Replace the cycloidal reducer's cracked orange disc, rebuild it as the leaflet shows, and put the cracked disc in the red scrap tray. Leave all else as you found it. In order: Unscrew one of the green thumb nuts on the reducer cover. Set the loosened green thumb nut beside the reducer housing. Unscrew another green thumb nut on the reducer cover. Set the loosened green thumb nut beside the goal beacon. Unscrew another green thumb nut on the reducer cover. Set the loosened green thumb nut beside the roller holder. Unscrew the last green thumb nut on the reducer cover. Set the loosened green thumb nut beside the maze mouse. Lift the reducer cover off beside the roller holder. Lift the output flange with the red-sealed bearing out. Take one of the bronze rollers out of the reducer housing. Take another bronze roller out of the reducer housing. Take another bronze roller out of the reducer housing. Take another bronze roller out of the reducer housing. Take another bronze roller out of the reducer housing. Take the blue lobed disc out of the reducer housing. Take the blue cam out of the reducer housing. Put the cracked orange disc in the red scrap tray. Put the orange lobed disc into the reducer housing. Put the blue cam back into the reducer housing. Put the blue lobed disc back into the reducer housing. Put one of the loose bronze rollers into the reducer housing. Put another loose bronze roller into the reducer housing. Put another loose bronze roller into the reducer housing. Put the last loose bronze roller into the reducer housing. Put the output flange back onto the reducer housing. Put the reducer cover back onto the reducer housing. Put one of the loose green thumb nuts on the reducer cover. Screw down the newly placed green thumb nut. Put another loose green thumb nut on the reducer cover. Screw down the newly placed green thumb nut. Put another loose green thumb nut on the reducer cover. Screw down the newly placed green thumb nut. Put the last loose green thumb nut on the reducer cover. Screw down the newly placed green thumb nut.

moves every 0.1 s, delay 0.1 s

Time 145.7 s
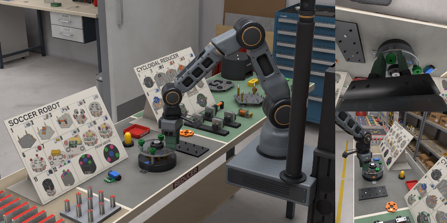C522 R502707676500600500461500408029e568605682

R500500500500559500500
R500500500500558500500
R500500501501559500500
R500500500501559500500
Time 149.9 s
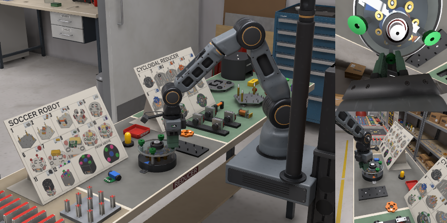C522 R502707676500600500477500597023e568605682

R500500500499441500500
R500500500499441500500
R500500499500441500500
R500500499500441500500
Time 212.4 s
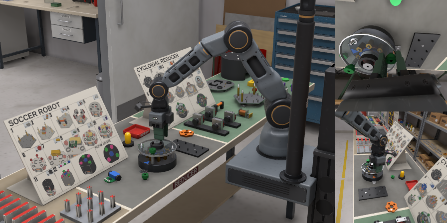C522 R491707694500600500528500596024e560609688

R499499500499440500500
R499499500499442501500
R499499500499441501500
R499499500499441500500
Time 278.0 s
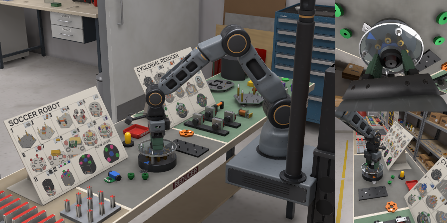C522 R487709680500600500484500599048e557611683

R500498500
R500489500
R501480500
R502477502
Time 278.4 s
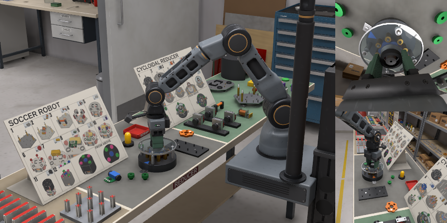C522 R487706680500600500484500599048e558610683

R505481506500501500500
R516489517500502500500
R528497530500503500500
R538501542500505500500
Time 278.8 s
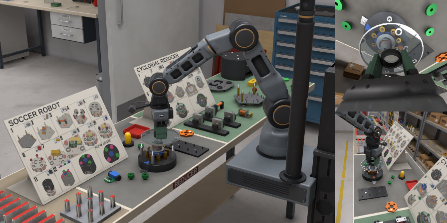C522 R492700685500600500486500599048e564607684

R544505548500506500500
R545517547500505500500
R540530542500504499500
R527538529501503499500
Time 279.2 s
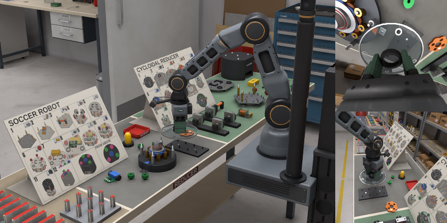C522 R510705705499600499494501600048e575602690

R514539516501502499500
R506530506
R502519502
R501508500
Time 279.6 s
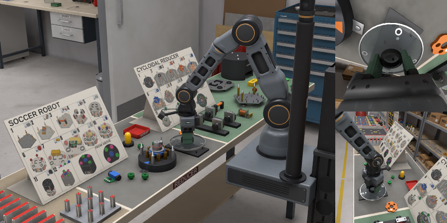C522 R516720711501600500496500600048e569605694

hold
hold
R500501500500500500512
hold
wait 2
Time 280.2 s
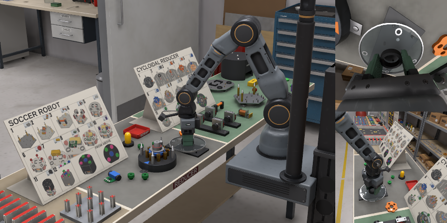C522 R516721711500600500496500600048e568605695

hold
hold
R500494500
R499486500
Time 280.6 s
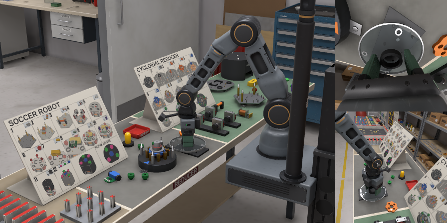C522 R516721711500600500496500600060e568606695

R498478499
R496472496
R488469487500499500475
R476468474500497500500
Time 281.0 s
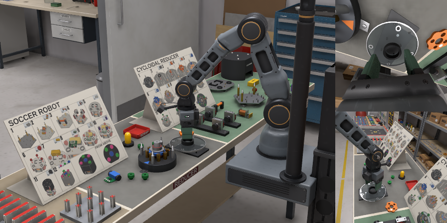C522 R515710710500600500496500600060e573603693

R466472464500496500500
R462479458499495500500
R460488457499495500500
R460495458500495500500
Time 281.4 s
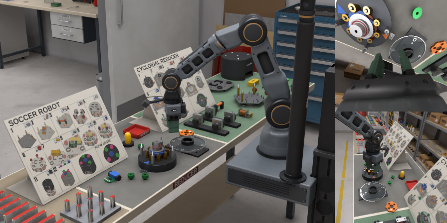C522 R500699694500600500490500599035e572603688

R466503464500496500500
R478512476499497500500
R489513487
R496507495
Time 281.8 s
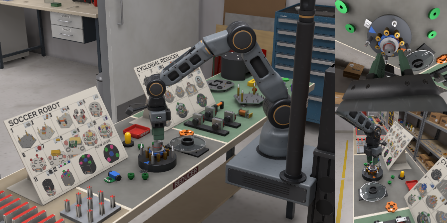C522 R488702680501600500484500599035e561608683

R499502500500500501500
hold
hold
hold
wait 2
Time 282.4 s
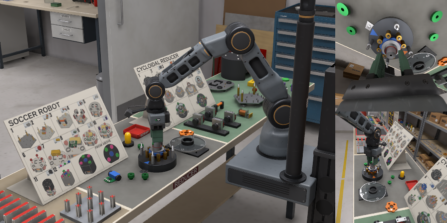C522 R487703680500600500484500599035e560609683

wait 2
R500505499
R500511499
R500514500
R500513500
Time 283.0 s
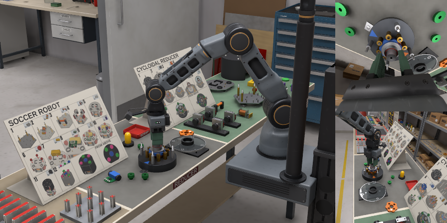C522 R487706679500600500484500599035e559610683

R500509500
R500503500500500500483
hold
hold
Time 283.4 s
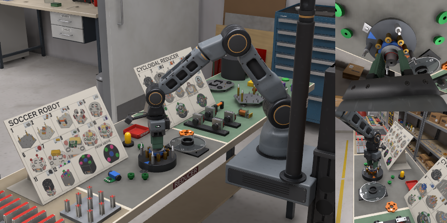C522 R487709679500600500484500599035e557611683

hold
hold
hold
R500498500
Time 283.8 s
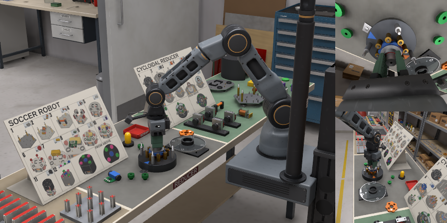C522 R487709679500600500484500599023e557611683

R500490500
R500480500
R500473500
R497471499
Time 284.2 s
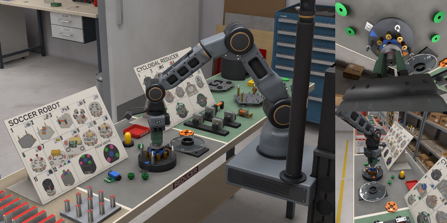C522 R487703679500600500484500599023e559609683

R488474495500501499500
R477482489500503499500
R463497483500505500500
R454513479500506500500
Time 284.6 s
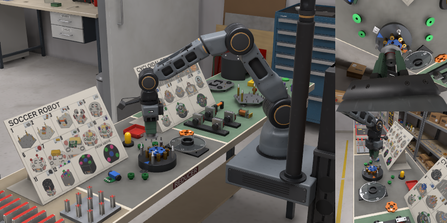C522 R480693676500600500488500599023e559609682

R452532478500506500500
R459544481500505501500
R473546488
R487541494500502501500
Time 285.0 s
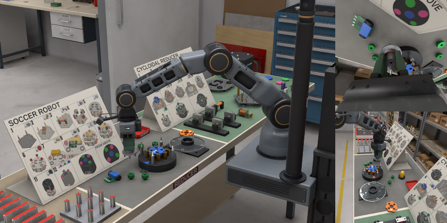C522 R461708667501600500496500600023e541625678

R495530498
R499519499
R500508500
hold
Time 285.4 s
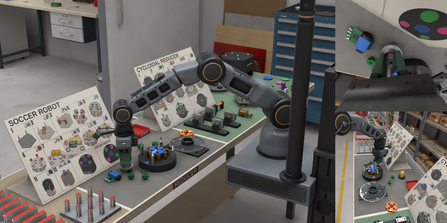C522 R459719666500600500497500600023e535633676

hold
R500502500500500500512
hold
hold
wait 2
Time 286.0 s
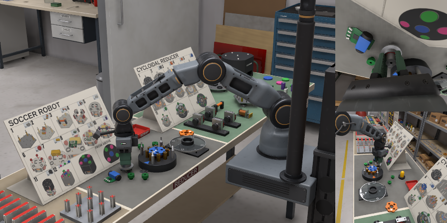C522 R459719666500600500497500600027e535634676

hold
R501495500
R501486501
R502475501500503500500
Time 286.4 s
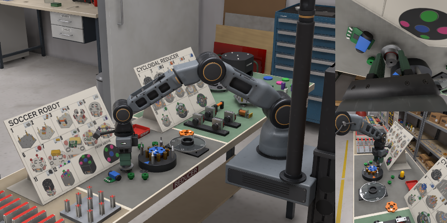C522 R459718666500600500497500600035e535633676

R505468502500509500500
R513467505500523500482
R523469510500542500500
R530475513500554500500
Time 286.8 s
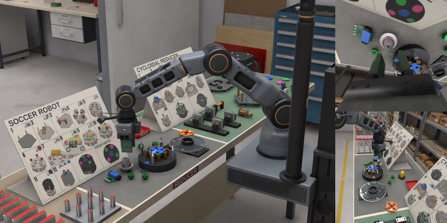C522 R463705668500600500523500597035e541626677

R532482514501558500500
R533490514501558500500
R532495513500559500500
R532498513500559499500
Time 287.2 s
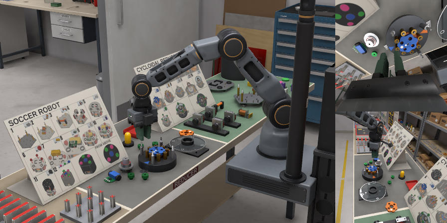C522 R477698674499600500589501546017e553614680

R532499513500559499500
R533501514501559500500
R533502513501558500500
R528509511500552499500
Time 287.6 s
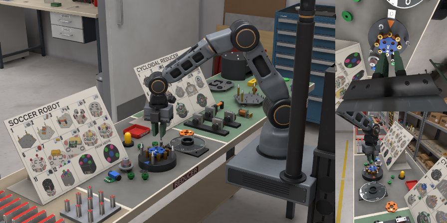C522 R491698680500600500591501459017e564607683

R522521510500542499500
R514528506500526500500
R507527502500512500500
R501518501
